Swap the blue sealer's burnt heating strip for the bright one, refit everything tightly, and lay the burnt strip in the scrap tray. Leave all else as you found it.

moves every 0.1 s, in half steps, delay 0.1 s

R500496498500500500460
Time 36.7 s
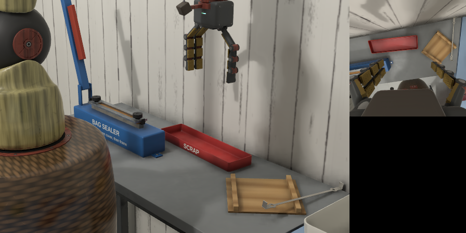C519 R523586571500600500554500416132e458449522

R494498502500506500460
R484502507500514500460
R471506513500524500500
R463508518502532500500
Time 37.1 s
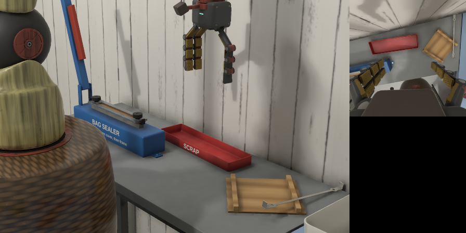C519 R521586572500600500549500413132e458449522

R459508522502538500460
R455510522500540500460
R455510524500540500460
R457512524500540500460
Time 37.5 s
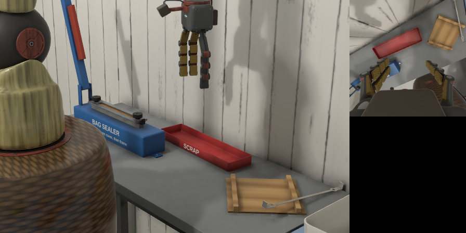C519 R512589578500600500524500403104e455449524

R457510524502540500460
R457510522502538502460
R457510522502538500460
R457510524500540500466
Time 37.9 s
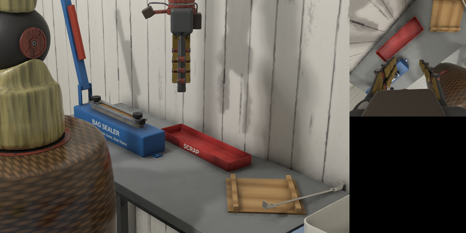C519 R504592583500600500496500400067e453450526

R455510524500540500500
R457510524502540502500
R457510522502540502500
R457510522502540500500
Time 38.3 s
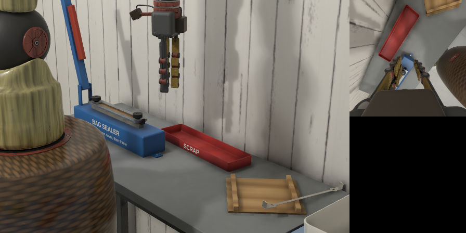C519 R495594589500600500468500405038e451450529

R457510524502540500500
R457510524502540500500
R457510524500540500500
R459510522500540500500
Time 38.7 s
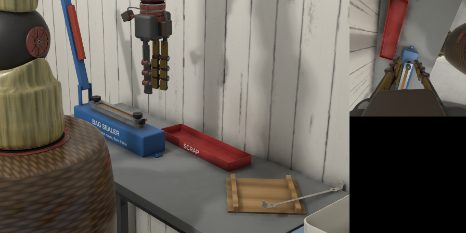C519 R486597594501600500443500418038e449451532

R465512518502538502500
R471514515502538502500
R475520511502528500500
R478524509500514500500
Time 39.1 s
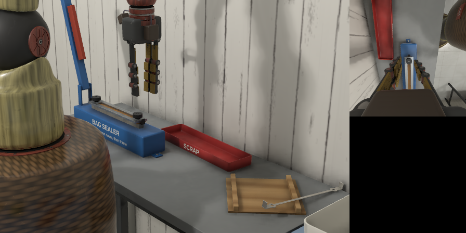C519 R480600598500600500423500436038e447452536

R484526505
R492526504
R498518500
hold
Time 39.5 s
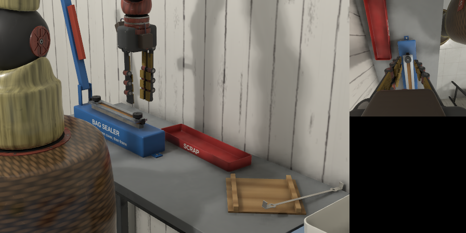C519 R477606600500600499421500439038e448455541

hold
hold
hold
hold
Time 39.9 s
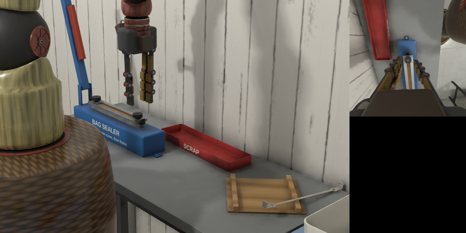C519 R477607600500600500421500438038e448456541

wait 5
R498496496
R498494494
hold
hold
hold
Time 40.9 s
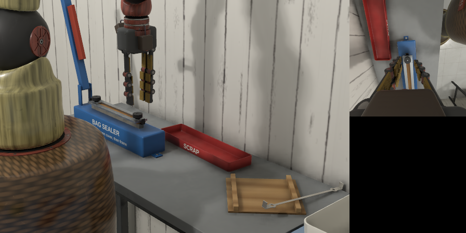C519 R477607600500600500421500438038e448455541

R498506500502500500496
R496518502
R496530502500500500500
R496534504
R498530502
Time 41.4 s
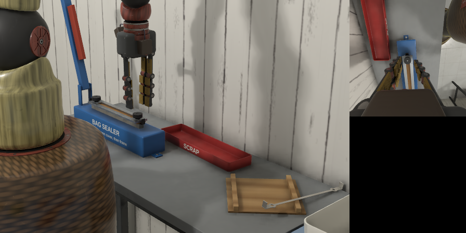C519 R476611600500600500421500438038e449458545

R498520498
R498508496
R498500496
hold
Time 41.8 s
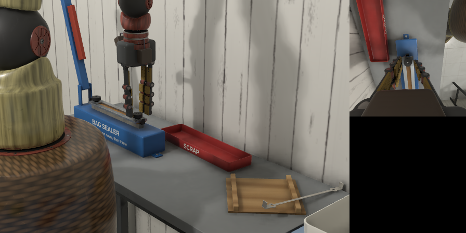C519 R476616601500600500421500438034e450460547

R500496498500500500484
hold
hold
hold
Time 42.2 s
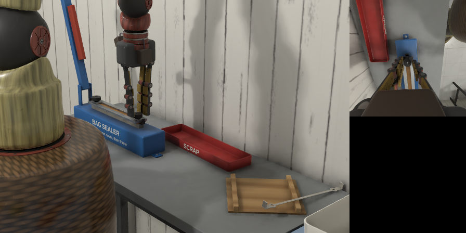C519 R476616601500600500421500438025e450460547

hold
R500496498502500500492
hold
hold
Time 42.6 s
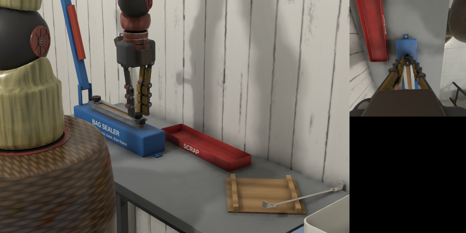C519 R476616601500600500421500438024e450460547

R500496498500458500504
R500496498500416500500
R500496498500392500500
R500496498500392500500
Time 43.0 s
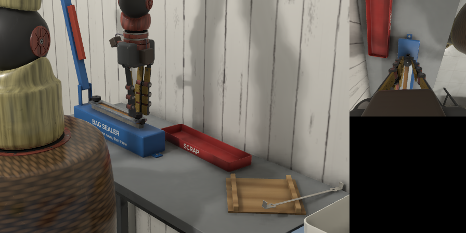C519 R476616601500600500441500419024e450460547

R500496498500392500500
R500496498500392500500
R500496500500390500500
R500496500500390500500
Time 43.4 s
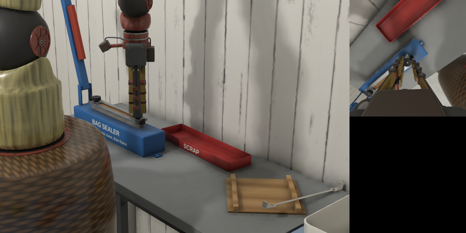C519 R476615601500600500522500402024e450460547

R498496500500392500500
R498496500500392500500
R498496500500392500500
R498496500500390500500
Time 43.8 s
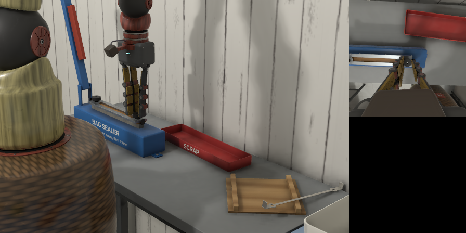C519 R476615601500600500577500437024e450460547

R498496500500390500500
R498496498500390502500
R498496498500392502500
R498496498500392502500
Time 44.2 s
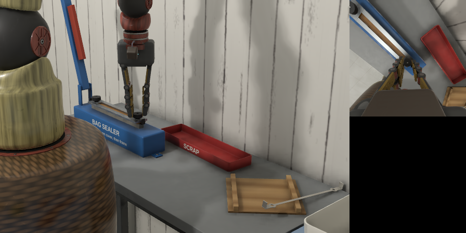C519 R476615601500600500600500508024e450460547

R496496498500392502500
R496496498500390502500
R496496498500390502500
R496496498500390502500
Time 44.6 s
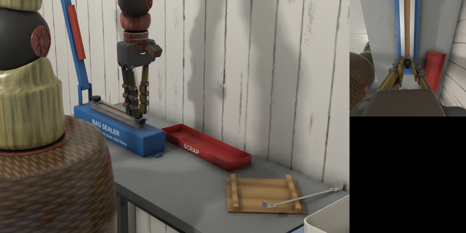C519 R476615601500600500567500574024e450460547

R496496496500392500500
R498496496500392500500
R498496496500392502500
R498496496500390502510
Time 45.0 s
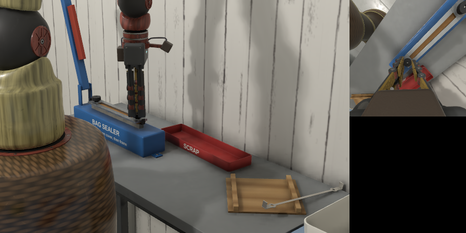C519 R476615601501600500497500600024e450460546

R498496496500390500500
R498496496500406500500
R498496496500480500500
R500498496500560500500
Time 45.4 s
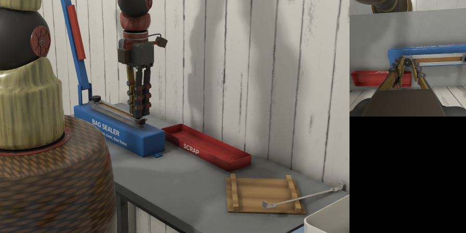C519 R476615601500600500428500569027e450460546

R500498498500606500500
R500498498500616500500
R498496498500618500500
R498496496500618500500
